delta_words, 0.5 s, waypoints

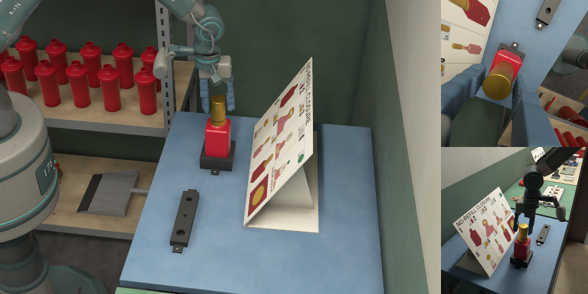R -30 964 1329, 0 100 0, -100 0 0, 50. Base. Camera 1955, 0 64 77, 100 0 0

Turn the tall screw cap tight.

R right 12 near 17 ccw 54 close 4 B500500500
